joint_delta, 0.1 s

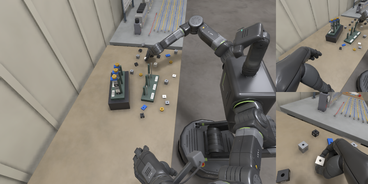R joints 120 48 -125 92 -120 79 -35, 617 -398 21, 43 2 -90, 5 -100 0, 11, tips 15 28 125, 15 65 126, 7 44 74, -10 40 66, -21 39 60. L joints 133 63 -76 45 116 -116 -17, 436 484 335, -22 -37 -90, -87 50 0, 96, tips 15 12 123, 21 -106 124, 4 -106 125, -13 -107 122, -28 -104 102. Torso joints 190. Base. Camera 432 637 871, 17 -61 -77, -98 -18 -8

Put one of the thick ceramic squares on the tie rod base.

R484506532497491517486489t500506498i500494498m500500499r500500499l500500500 L495503500504502503500500 T502
